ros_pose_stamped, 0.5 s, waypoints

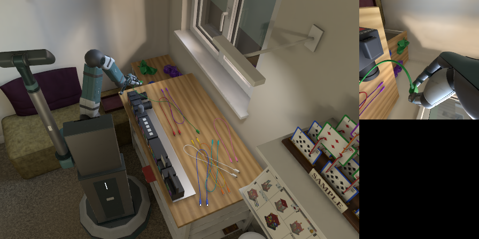R 459 -343 1015, 10 -77 -63, 99 13 0, 8, tips 11 26 124, 17 54 125, 6 45 63. Base. Camera -1069 -132 2351, 62 -22 -75, -29 -96 4
pose: {position: {x: 0.4592, y: -0.3430, z: 1.0152}, orientation: {x: 0.594, y: 0.680, z: -0.284, w: 0.323}}
gripper: {position: 0.0084}
thumb: {thumb_x: 0.0109, thumb_y: 0.0261, thumb_z: 0.1242}
index: {index_x: 0.0165, index_y: 0.0545, index_z: 0.1253}
middle: {middle_x: 0.0064, middle_y: 0.0446, middle_z: 0.0634}
base: {forward: 0.0000, left: 0.0000, turn_left: 0.000}

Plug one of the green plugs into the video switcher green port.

pose: {position: {x: 0.4577, y: -0.3430, z: 1.0160}, orientation: {x: 0.594, y: 0.679, z: -0.284, w: 0.323}}
gripper: {position: 0.0000}
thumb: {thumb_x: 0.0160, thumb_y: 0.0482, thumb_z: 0.1178}
index: {index_x: 0.0203, index_y: 0.0360, index_z: 0.1173}
middle: {middle_x: 0.0063, middle_y: 0.0445, middle_z: 0.0632}
base: {forward: -0.0792, left: 0.0000, turn_left: -0.001}
